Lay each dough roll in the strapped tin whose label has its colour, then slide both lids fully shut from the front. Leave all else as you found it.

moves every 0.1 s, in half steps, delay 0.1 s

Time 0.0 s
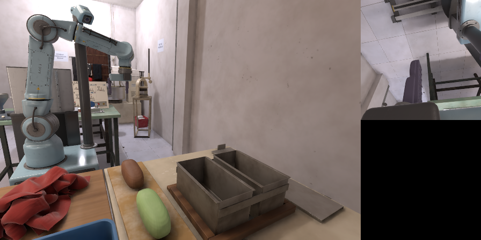C514 R429525494500600500411500454072e357459457

hold
B500502500
B500508500
B500517500
B501525500
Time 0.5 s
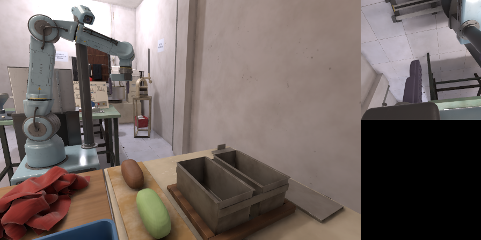C514 R430525495500600500411500454072e358459457

B501533500
B500540500
B501547501
B502552501
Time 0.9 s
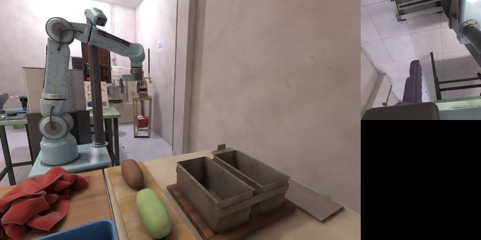C514 R444525502500600500411500453072e371459463

B501556500
B501562500
B501565500
B501568500
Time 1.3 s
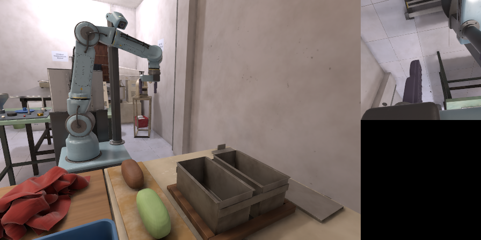C514 R467525513500600500412500453072e393459474

B502567501
B502568501
B501568500
B501566500
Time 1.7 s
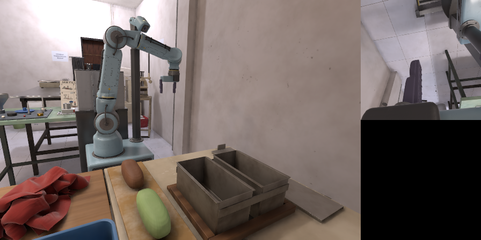C514 R494525527500600500412500453072e419459488

B502562501
B502558501
B501554500
B501548500
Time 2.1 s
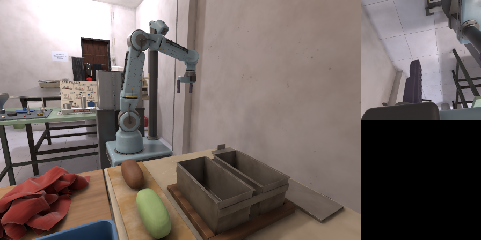C514 R518525539500600499412500453072e444459500

B501542500
B501534500
B501528500
B500520500
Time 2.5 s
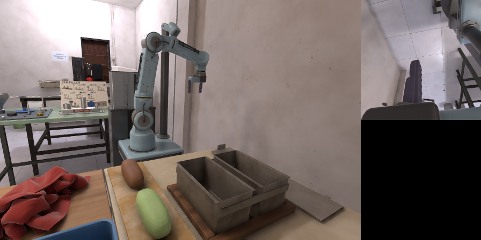C514 R534525547500600499412500453072e461459509

B500512500
hold
hold
hold
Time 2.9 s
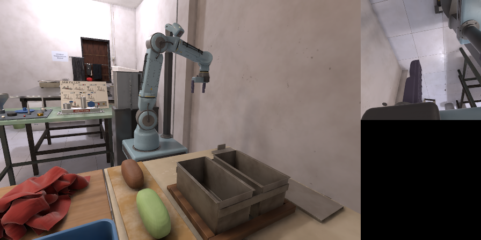C514 R537525549500600499412500453072e466459511

hold
hold
R503502466
R508504427
R508506395
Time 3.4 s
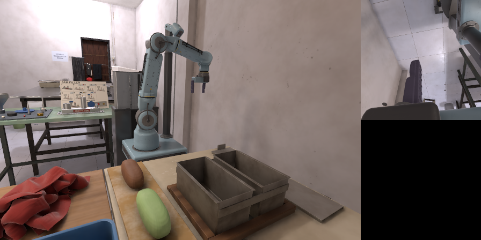C514 R538525546500600499412500453072e465459511

R506510379
R502512370
R498512367
R493512371
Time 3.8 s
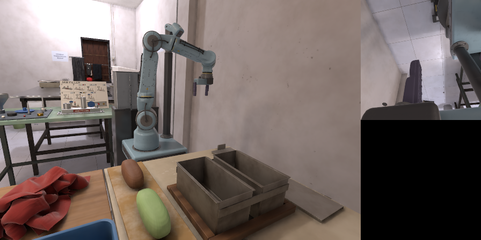C514 R539527521500600500412500453072e460458507

R487514373
R480518373
R474520372
R469520375
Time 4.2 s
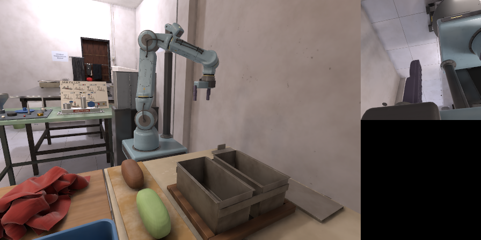C514 R536531493500600500412500453072e458458504

R463520377
R458524376
R453524379499502498500
R446526384
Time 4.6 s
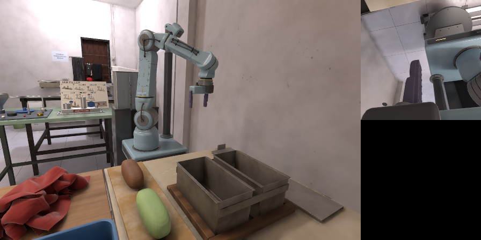C514 R528535466500600500412500453072e459458502

R440526386
R434528387498502501500
R429530391
R425530396
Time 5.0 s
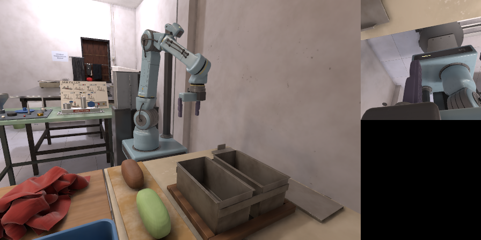C514 R515541441500600500411500454072e464459497

R422530398
R418530403e539514454
R414534404500502500500
R412534408
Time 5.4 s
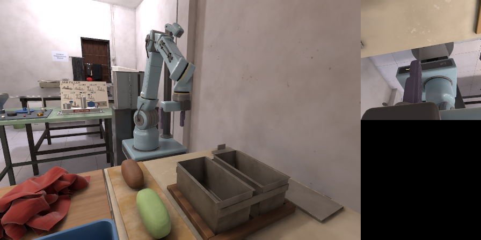C514 R498548419500600500411500454072e471461488

R410534412498502501500
R412542415
R423550427
R442554448
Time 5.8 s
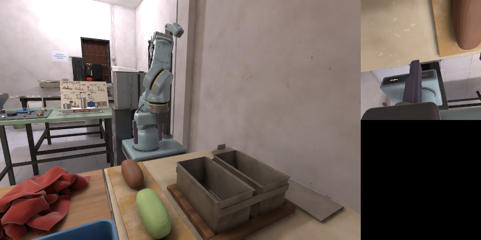C514 R478556400500600500411500455072e476467472

R468548471
R488530489
hold
R501498502499502498500
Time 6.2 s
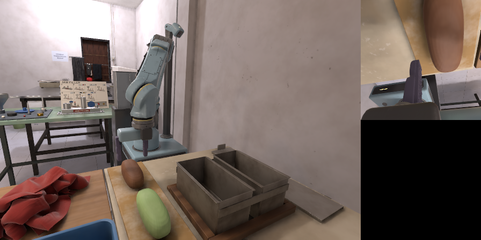C514 R469566392500600501411500455072e477471461

R503498501
R503500501500500500500
R500506500
R496528498500498500500
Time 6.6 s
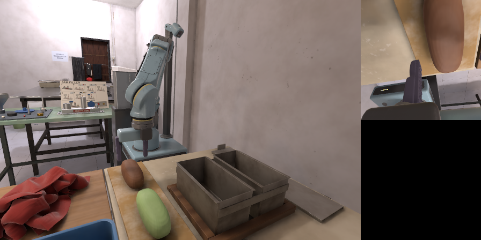C514 R469565392500600500410500456072e477471461

R495552496500496500500
R497560495
R499556498500500500493
R492534496
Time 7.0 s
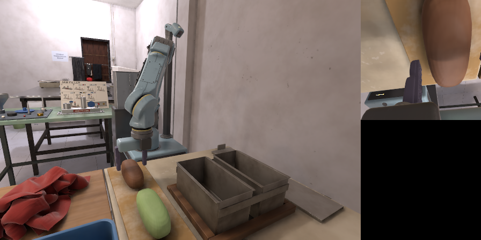C514 R469575392500600500411500454072e478474456

R485512493500500500475
R485500493
R489498495
R495500496
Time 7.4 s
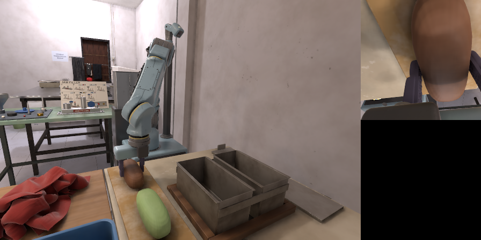C514 R466579391500600500411500454049e478476453

hold
hold
hold
R502472499e506492515
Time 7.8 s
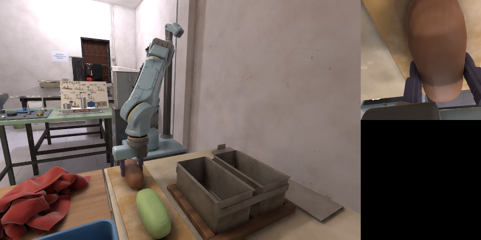C514 R466579390500600500411500454045e478477452

R509442496
R528418488
R547408477
R568416468
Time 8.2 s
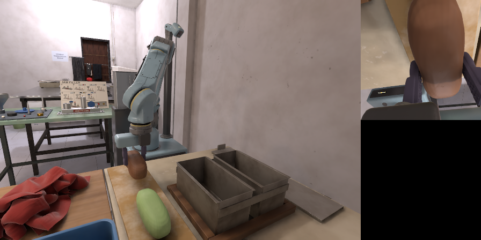C514 R470566388500600500411500454045e478474457

R584432459
R596450453500502500500
R601462452
R607470450
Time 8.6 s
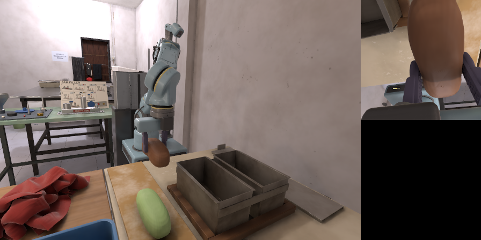C514 R489552379500600500411500455045e484475457

R604478450
R604494450500502500500
R602514451
R588548458e550570453
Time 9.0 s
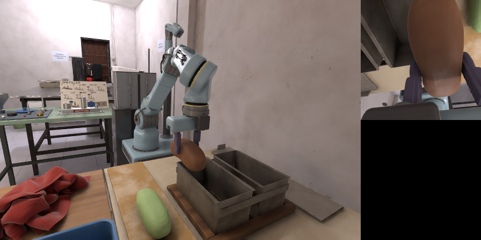C514 R512549368500600500410500456045e493486448

R567578466e544566462
R541596479e532552473
R516592489e522536482
R503572498
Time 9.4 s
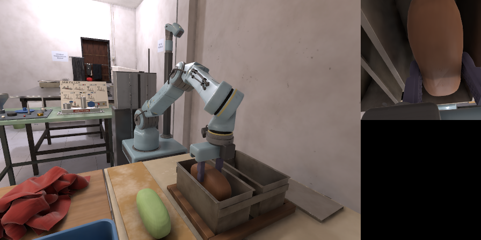C514 R524567362500600501410500456045e503500440

R500548500
R498524501
R500510500500502500504
R501502502
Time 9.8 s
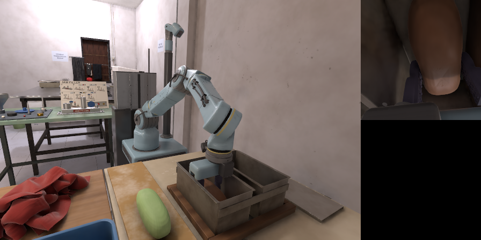C514 R524577362500600500410500456045e505503438

R501500502500500500504
R504500502
R506500501500500500506
R507500503
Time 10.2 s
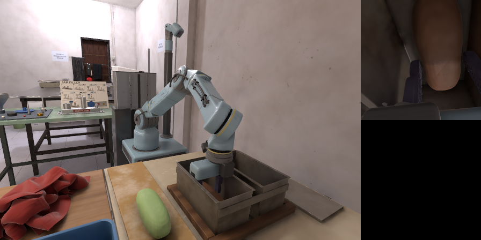C514 R525576362500600500410500456054e505504438

R504500502
R501500502
hold
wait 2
R500468500
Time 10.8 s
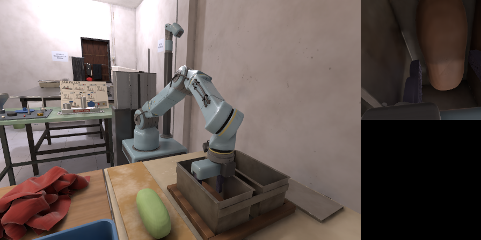C514 R526577362500600500410500456058e506504438

R500432500
R498400501
R493388497500500500514
R459410487
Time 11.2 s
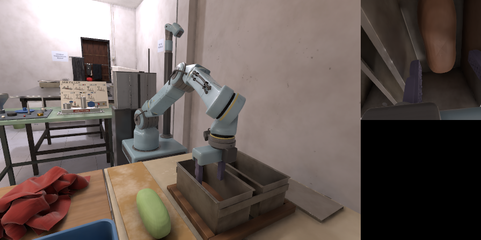C514 R526564362500600500410500456058e503500440

R420450473
R396498462500502500500
R389526460e457502474
R394546464500502500500e463510472
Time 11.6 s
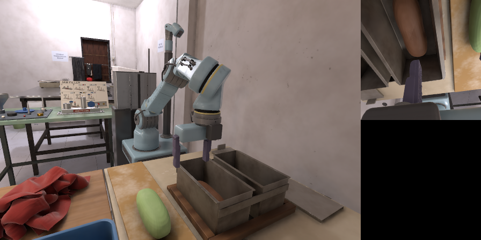C514 R511552357500600500410500457072e494496437

R404560467
R439558479
R472554491
R492532498
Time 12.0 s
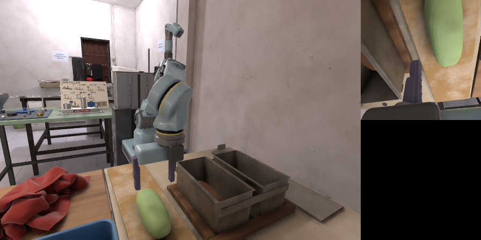C514 R492563351500600500409500458072e487499431

hold
hold
R502500499
R502504499
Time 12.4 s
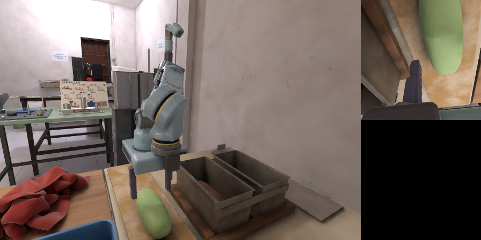C514 R491567350500600500409500458072e487500430

R502526499500498500500
R502548499500496500500
R502554499500494500500
R499548498500496500493
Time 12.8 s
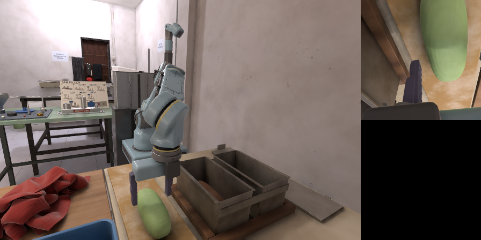C514 R491573350500600500410500456072e488502429

R492528496500498500500
R485512493500500500472
R485500493
R488498494
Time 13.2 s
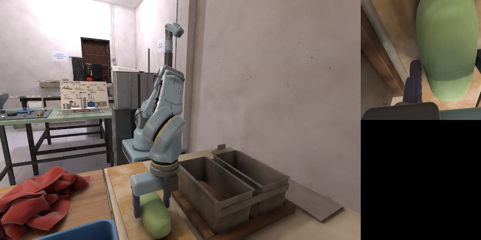C514 R489579349500600500411500454058e487504427

hold
R499500498
hold
hold
R503470501
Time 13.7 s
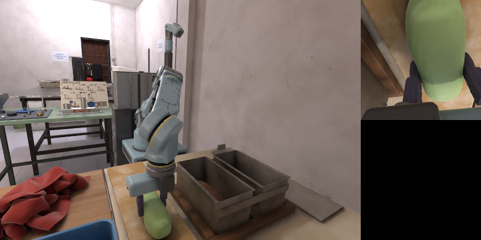C514 R488579348500600500411500455045e486505427

R508438504
R522410511
R541398518
R564404526
